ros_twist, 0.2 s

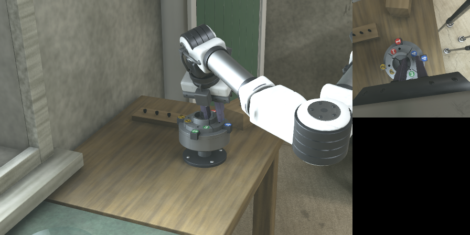R 589 -96 120, -17 -36 -92, -90 43 1, 22. Base. Camera 695 1112 687, -1 -90 -43, -100 3 -3

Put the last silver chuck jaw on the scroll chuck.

twist: {linear: {x: 0.002, y: -0.002, z: 0.061}, angular: {x: 0.00, y: 0.00, z: 0.00}}
gripper: {position: 0.022}
cmd_vel: {linear: {x: 0.000, y: 0.000}, angular: {z: 0.00}}
